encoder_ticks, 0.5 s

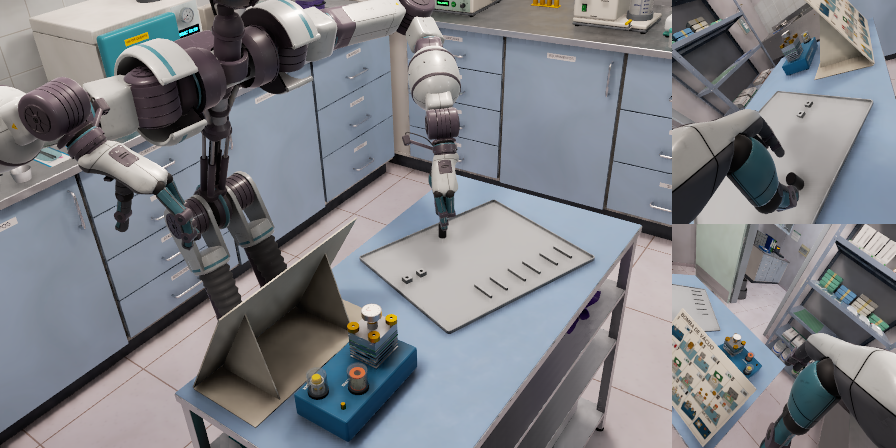R joints 106 106 -65 125 104 -71 1, 446 -498 465, 0 1 -100, 94 35 0, 119, tips 21 -14 152, 30 130 154, 6 130 155. L joints 89 87 -104 128 66 -28 2, 462 326 72, 0 0 -100, -70 71 0, 34, tips 21 -21 153, 21 -95 155, 9 -54 93. Torso joints 512. Base. Camera 1390 -997 1075, -60 60 -53, 74 67 -8
3257,3253,1309,3469,3232,1237,2060,119,21,-14,152,30,130,154,6,130,155,3058,3035,869,3506,2795,1730,2073,34,21,-21,153,21,-95,155,9,-54,93,512,0,0,2048

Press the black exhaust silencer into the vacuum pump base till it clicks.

3257,3253,1309,3469,3231,1236,2061,119,21,-14,152,30,130,154,6,130,155,3050,3041,868,3501,2789,1737,2073,33,21,-21,153,21,-94,155,9,-54,93,512,0,0,2048
